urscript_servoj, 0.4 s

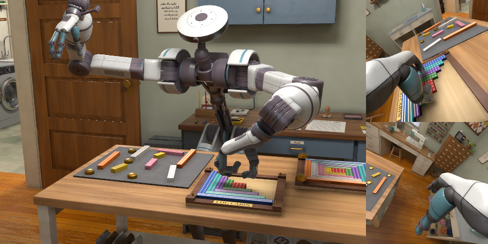R joints 131 70 -51 110 -96 103 -144, 632 -406 1258, 0 0 -100, 100 0 0, 119, tips 21 -14 152, 30 130 154, 6 130 155. L joints 120 50 -84 52 124 -86 -72, 853 441 910, -11 -4 -99, -24 97 -2, 16, tips 24 -32 134, 26 -83 135, 9 -54 93. Torso joints 331. Base. Camera 2043 883 1383, -86 -45 -23, -46 89 -1
servoj([2.2822, 1.2195, -0.8964, 1.9136, -1.6728, 1.7931, -2.5166]) # right
rq_move(0) # right
set_thumb([0.021, -0.014, 0.152]) # right
set_index([0.030, 0.130, 0.154]) # right
set_middle([0.006, 0.130, 0.155]) # right
servoj([2.0950, 0.8654, -1.4585, 0.9159, 2.1644, -1.5009, -1.2603]) # left
rq_move(220) # left
set_thumb([0.024, -0.032, 0.134]) # left
set_index([0.026, -0.083, 0.135]) # left
set_middle([0.009, -0.054, 0.093]) # left
set_torso([0.331])
set_base([0.000, 0.000, 0.0000])

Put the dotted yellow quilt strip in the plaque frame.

servoj([2.2757, 1.2231, -0.8989, 1.9170, -1.6739, 1.7868, -2.5162]) # right
servoj([2.1051, 0.9280, -1.4561, 1.1990, 2.1584, -1.4280, -1.1403]) # left
rq_move(227) # left
set_thumb([0.024, -0.033, 0.132]) # left
set_index([0.026, -0.079, 0.134]) # left
set_torso([0.334])
set_base([0.000, 0.000, -0.0001])
